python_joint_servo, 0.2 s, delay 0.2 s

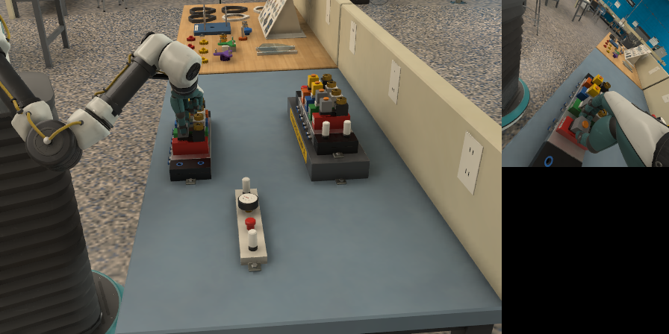R joints 22 41 111 79 -100 -43, 438 -290 105, 0 0 -100, 31 95 0, 20, tips 15 28 124, 24 64 125, 7 63 125, -10 43 56, -22 42 51. Torso joints 354. Base. Camera 119 -1457 638, 35 81 -48, 91 -41 -3
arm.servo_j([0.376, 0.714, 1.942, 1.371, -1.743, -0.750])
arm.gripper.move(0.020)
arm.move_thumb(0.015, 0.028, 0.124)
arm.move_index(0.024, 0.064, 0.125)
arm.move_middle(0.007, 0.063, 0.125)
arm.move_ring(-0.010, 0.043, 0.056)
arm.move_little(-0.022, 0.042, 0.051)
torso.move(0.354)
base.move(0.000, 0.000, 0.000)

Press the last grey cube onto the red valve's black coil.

arm.servo_j([0.359, 0.701, 1.932, 1.352, -1.733, -0.772])
arm.gripper.move(0.004)
arm.move_thumb(0.023, 0.082, 0.089)
arm.move_index(0.019, 0.036, 0.112)
arm.move_middle(0.005, 0.033, 0.108)
arm.move_little(-0.021, 0.041, 0.052)
